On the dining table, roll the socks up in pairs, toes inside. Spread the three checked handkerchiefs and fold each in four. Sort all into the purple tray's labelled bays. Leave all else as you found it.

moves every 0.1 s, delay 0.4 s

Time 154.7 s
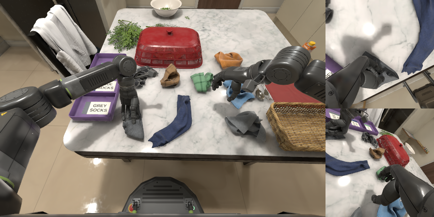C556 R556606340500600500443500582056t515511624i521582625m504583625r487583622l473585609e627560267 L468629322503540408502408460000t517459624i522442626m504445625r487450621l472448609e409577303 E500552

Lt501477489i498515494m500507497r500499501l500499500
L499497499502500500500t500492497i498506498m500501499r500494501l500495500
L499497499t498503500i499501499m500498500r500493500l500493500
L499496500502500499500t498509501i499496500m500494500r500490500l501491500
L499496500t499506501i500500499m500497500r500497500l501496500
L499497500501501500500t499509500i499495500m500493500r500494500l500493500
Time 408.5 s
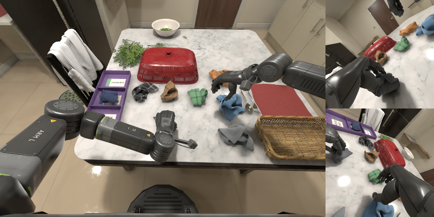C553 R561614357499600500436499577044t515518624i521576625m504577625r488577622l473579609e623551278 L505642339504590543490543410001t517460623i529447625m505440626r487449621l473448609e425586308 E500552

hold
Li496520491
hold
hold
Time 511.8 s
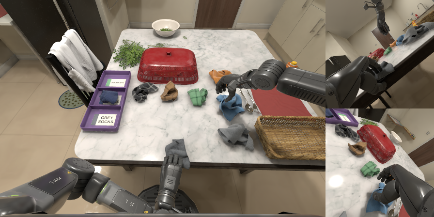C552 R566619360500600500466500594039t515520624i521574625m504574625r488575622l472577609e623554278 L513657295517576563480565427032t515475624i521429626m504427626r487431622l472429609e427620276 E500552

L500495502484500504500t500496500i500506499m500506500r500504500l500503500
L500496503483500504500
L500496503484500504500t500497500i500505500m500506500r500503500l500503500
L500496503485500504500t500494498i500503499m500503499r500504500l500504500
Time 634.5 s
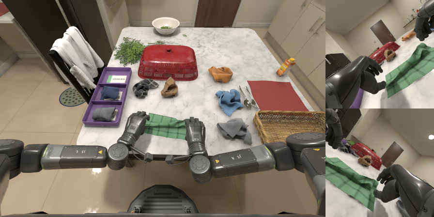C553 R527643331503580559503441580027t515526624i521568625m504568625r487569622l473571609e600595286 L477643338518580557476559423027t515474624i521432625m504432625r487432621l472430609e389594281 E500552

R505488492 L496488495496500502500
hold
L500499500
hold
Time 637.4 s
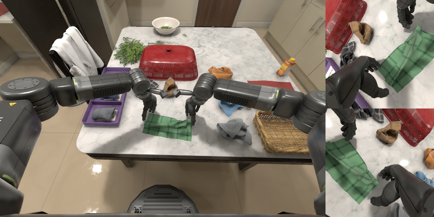C553 R531644345503590457492543590069t515505624i521589625m504589625r487590621l473591609e597572301 L480645351482590461462457418069t515495624i521411626m504411626r487411622l472408608e413568311 E500552

hold
hold
hold
R500499500504501500500t500502500r500497500l500498501 L497498498504499499500t500498500r500504500l500504501
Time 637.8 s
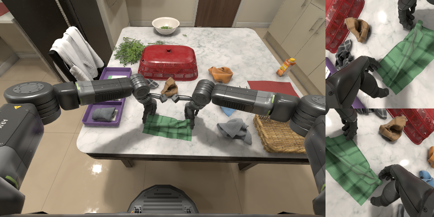C553 R531650343503590457492543590069t515505624i521589625m504589625r487590621l472591609e596575300 L480650350482590461461457418069t515495624i521411626m504411626r487411622l472408608e414572310 E500552

R500498501508502500500t500508500i500496500m501498500r500494500l500495501 L496497495507498497500t500492500i499503500m500502500r500506500l500506501e486496496
R501498500509503500500t500502500i500498500r500498500l500498500e506498497 L496497493508498496500t500496500i500504500m500504500r500503500l500503500
R500498500509503500500t500505500i500495500m500495500r500495500l500496500 L496497494508498496500t500492500i500504500m500503500r500503500l500503500
R500498501509503500500t500504500i500495500m500495500r500495500l500496500 L497498494509498497500t500499500i500501500
R500499501509502500500m500495500l500495500 L498499494509498497500t500497500i500505500m500505500r500504500l500503500
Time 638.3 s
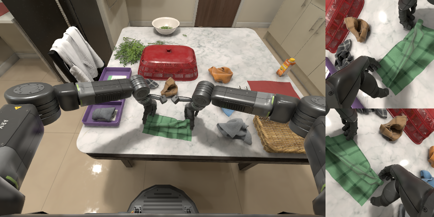C553 R531650343503591459493541591069t515505624i521589625m504589625r487589621l472591609e597575300 L480650350483591463462459417069t515495624i521411626m504411626r487411622l472409609e413572310 E500552

R500499501509502500500t500504500i500495500m500495500r500495500l500496500 L499500494508498497500t500498500i500501500m500501500
R500499501508502500500t500504500i500495500m500495500r500495500l500496500 L499500494508497497500t501490499i500505500m500503499r500503500l500503500
R499500501507503500500t500504500i500495500m500495500r500495500l500496500 L500501494508497497500t500499500i500502500m500503500
R499500501507503500500t500504500i500495500m500495500r500495500l500496500 L500503495508498497500t500498500i500502500m500502500r500504500l500504500
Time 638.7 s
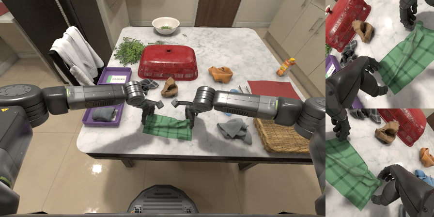C553 R531649344502596471496529596058t515511624i521584625m504584625r487583621l472585609e599575298 L479649349489596474462471412058t515488624i521415626m504414626r487416622l472415609e407571307 E500552

R499500501507502500500t500504500i500495500m500495500r500496500l500496500 L500505495508498497500t500489498i500507499m500505499
R499501501506502500500t500504500i500495500m500495500r500495500l500496500 L501505495508498497500t500497500i500505500m500504500r500504500l500504500
R499501501506502500500t500504500i500495500m500495500l500496500 L501506494508497497500i500504500m500505500r500503500
R498501501506502500500t500504500m500496500l500497500 L502506495507497497500t500503501i500500501m500500501
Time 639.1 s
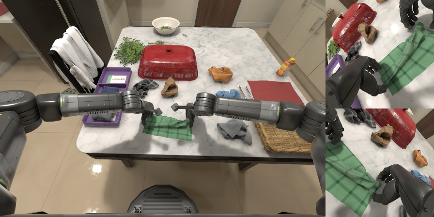C553 R531650345501599483500517599046t515516624i521577625m504578625r487576621l472578609e600577297 L478650347494599486465485407049t515483624i521419626m504419625r487420622l472419609e402575303 E500552

R499500500504502500500m499500500 L501504496505499498500t500496500i500503500m501500500e499505497
R499500499502501500500t500511498i500494499m500498500 L500501498502500499500t500501500i500501500m500502500
Rt500502500i500498500m500499500
Rt500507498i500496499m500497499
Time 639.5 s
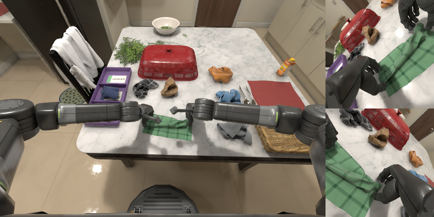C553 R530650346500600491503509600036t515520624i521571625m504572625r487571621l472574609e600579296 L479653346498600496467496406039t515479624i521425625m504423625r487424622l472423609e400578301 E500552

Rt500496501i500503500m500500501
Rt500499500i501500500m500501500r500497500l500498500 L500500499t500499500i500501500r500503500l500503500
R501499499500499501500t500502500i500498500m500499500 L501501499t500493499i500505499m500502499
Rt500499501i500500501m500499500r500496500l500496500 L501501499t500499500i500503500m500502500l500502500
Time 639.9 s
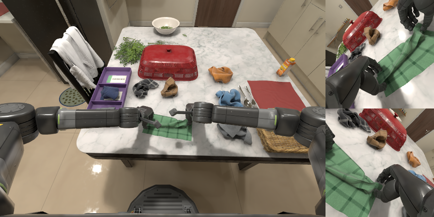C553 R530651347500600495504505600025t515528624i521566625m504569625r487570621l472572609e600580295 L479654345500600500469500405038t515479624i521426626m504425625r487425622l472423609e399580300 E500552

Rt500507499i500498500m500497500 L501500500t500497500i500504500m500504500r500503500l500503500
Rt500500501i500499500m500498500 Lm500504501
Rt500505499i500496499 Lt501490498i500505499m500502499r500505500l500505500
Rt500497500i500500501m500499500 Lt502479494i500511497m500504498r500505500l500505500
Rt500498500i500501500 Lt502479494i500511497m500505498
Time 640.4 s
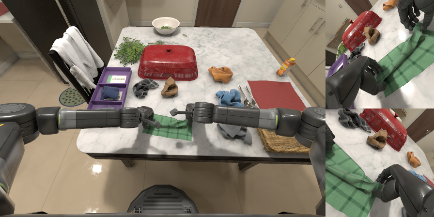C553 R530651347499600495504505600024t515528624i521566625m504568625r487567621l472570609e601580295 L480654345500600500469500405033t515476624i521429625m504427625r487428622l472426609e400580300 E500552

R500499500t500499500i500501500m500501500r500497500l500496500 Lt501483494i500510497m500505499r500503500l500503500
Rt500505499i500497499m500499500r500495500l500495500 Lt500493498i500505499m500504500r500503500l500503500
Rt500501500i500499500m500498500r500499500l500499500 Lt499499500i500502500r500504500l500504500
Rt500503500i500498500m500499500r500497500l500498500 Lt499503502i500501501m500501501l500504500
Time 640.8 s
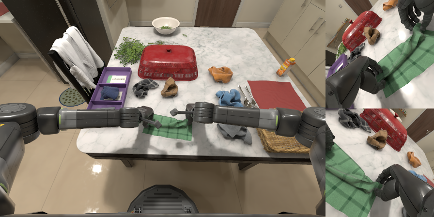C553 R530651347499600495503505600019t515531624i521564625m504566625r487566621l472568609e601580295 L480654345500600500469500405018t516467622i521436624m504431624r487433622l472431609e400580300 E500552

Rt501509498i500495499m500497499l500498500 Lt499506503i500500501m500500501r500503500
Rt500501500i500499500m500499500r500499500l500499500 Lt499507503i500499501r500503500l501503500
Rt500504499i500497500m500497500r500498500l501497500 Lr500502500l501501500
Rt499495502i500502501m500501501r500501500l501500500 Lt499506502i500497501r500498500l500498500
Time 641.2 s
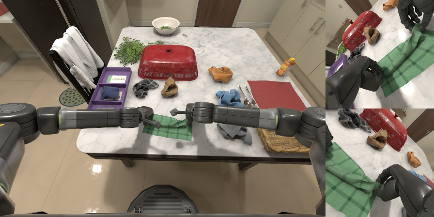C553 R530651347499600495504505600017t515532623i521563625m504565625r487562621l472564609e601580295 L480654345500600500469500405001t517456619i521441623m504437623r487437622l472435609e400580300 E500552

Rt500504499i500498499m500499499r500498500l500498500 Lt499505502i500497501m500498501r500499500l500499500
Rt500498501i500499500m500498500r501500500l500501500 Lt500499500i499500500m500500501r500501500l500502500
Rt500503499i500498500m500498500r500496500l500497500 Lt500502501i500499501r500499500l500499500
Rt501510497i500494499m500497500r500497500 Lt500499500i500500501r500502500l500502500
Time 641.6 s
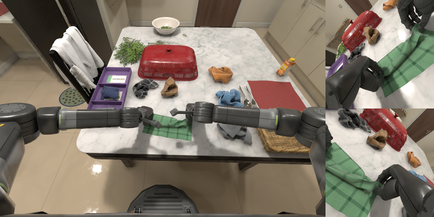C553 R530651347499600495504505600010t516536623i521560625m504563625r487560622l472562609e601580295 L480654345500600500469500405009t516463622i521441624m504437624r487441622l473439609e400580300 E500552

Rt500498501i500500501m500499500r500501500l500501500 Lt500503501i500499500m500502500r500498500l500497500
Rt500499501i500501500r500499500l500498500 Li500499500l500498500
Rt500502500i500498500m500498500r500497500l500497500 Lm500502500
Rt499496501i500502500m500500501r500502500l500502500
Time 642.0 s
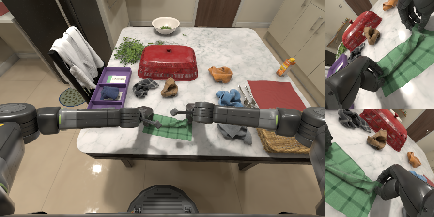C553 R530651347499600495504505600008t515536623i521559625m504561625r487558622l472560609e601580295 L480654345500600500469500405013t515466624i521439625m504437625r487440622l472438609e400580300 E500552

Rt499498500i500501500m500501500r501500500l500501500 Lt500499500r500504500l500504500
Rt500502500i500499500m500499500r500497500l500497500 Lt501493498i500503499r500505500l500506500
Rt501509498i500495499m500498499 Lt500498500i500502500m500502500r500501500l500501500
Rt501512496i500493498m500496499 Lt500496499m500501500r500503500l500503500
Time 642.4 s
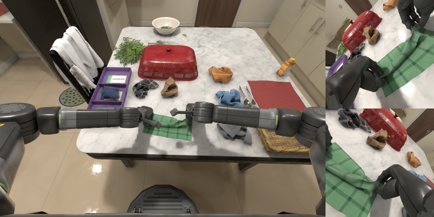C553 R530651347499600495504505600004t516539623i521557625m504559625r487556622l472558610e601580295 L480654345500600500469500405014t515468624i521439625m504439625r487438622l472436609e400580300 E500552

Rt500497501i500501500m500500501r500502500l500502500 Lt501492498i500504499m500502499
Rt500501500i500499500m500499500r500499500l500499500 Lt500499500i500501500m500501500r500501500l500501500
Rt500506498i499496499m500498499 Lt500494498i500504499m500502499r500502500l500502500
Rt501511496i499494498m500497498 Lt501486494i500508497m500505498
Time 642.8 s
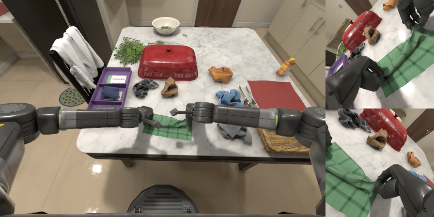C553 R530651347499600495504505600001t516541623i521556625m504559625r487554622l472556610e601580295 L480654345500600500469500405009t515464624i521441625m504440625r487442622l472440609e400580300 E500552

Rt502518492i499490496m500495498 Lt503476488i499513494m500508497r500502500
Rt503526487i499485494m501493497r500499500 Lt503477489i499513495
Rt504527487m501493497 L500499499r500501500l501501500
Ri500484493l500499500 Lt504478489i499515494m501504499r500501500
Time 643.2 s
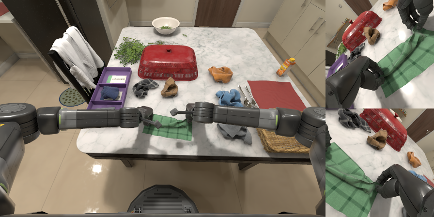C553 R530651347499600495504505600001t516541623i521556625m504558625r487554622l472556610e601580295 L480654345500600500469500405003t516460623i521443625m504441625r487444622l472442609e400580300 E500552

Rt504527486i500483493m500493497r500499500 Lt504477488m501505498r500502500l500502500
Rm500492497 Li499516493
Rl500499500 Ll500502500
Lr500501500
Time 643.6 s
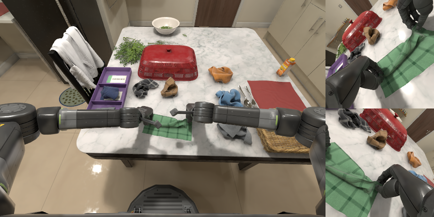C553 R530651347499600495504505600000t515542623i520557625m505557624r487552622l472555610e601580295 L480654345500600500469500405000t515455621i521443625m504446623r487446622l472444609e400580300 E500552

Ri499482493
Rr500499500
Rt504528486
Ri500482492m500492497
R500495498501500500500l501499500 L500493500
R499490496503500499500 L500485501502500500500
R499486496505500499500i498482492e503494500 L501479503m500505498
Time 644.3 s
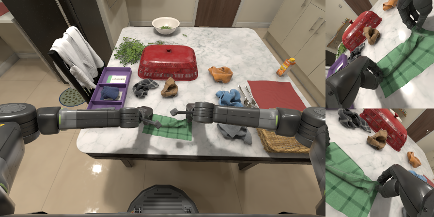C553 R530651347499600495504505600000t515542623i520556626m504556624r487551622l472553610e601580295 L480654345500600500468500405000t514455621i519443625m504446623r487448622l473446609e400580300 E500552

R499485496505500500500m501491496 L501478503502500500500
R499484497505500500500 L502478505502500499500
R500484498504500499500 L501479506503500499500
R500481500504500499500 L501478506
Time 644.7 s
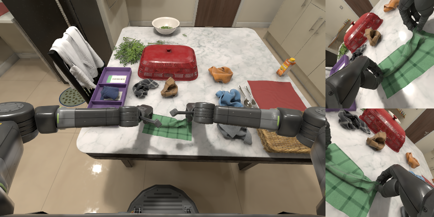C553 R530648346500600498504502600000t516542623i522556626m504557625r487551622l473552610e601579295 L480651346500600502469502405000t514455621i519443625m504446623r487448622l473447609e399579300 E500552

R500479500503500500500 L502477507502499499500
R500477502503500500500 L503476509503500499500
R501477503502500500500 L502477510e501486506
R501480504502500500500 L502480512502500499500
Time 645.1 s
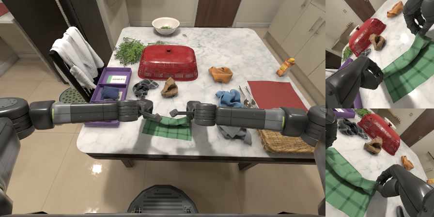C553 R530641346501600505503495600000t516542623i522556626m505556625r487551622l473552610e603577295 L480641349501600505468505405000t514455621i519443625m504446623r487448622l473447609e398575301 E500552

R501484505503500500500 L502485513502500499500
R501492506e500495502 L502492512502500500500
R501499507e499496503 L502499512
R501505509 L502505512
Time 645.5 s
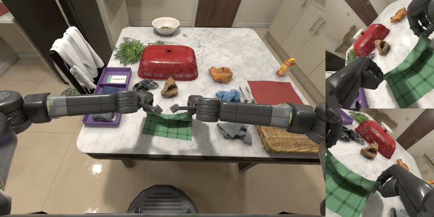C553 R530633347501600508504492600000t516542623i522556626m505556625r487551622l473552610e604574295 L481633353502600508469508405000t514455621i519443625m504446623r487448622l473447609e398571302 E500552

R502508510 L502508513
R502510511 L502509513
R502511511 L502511512
R502511511 L503512512501500499500
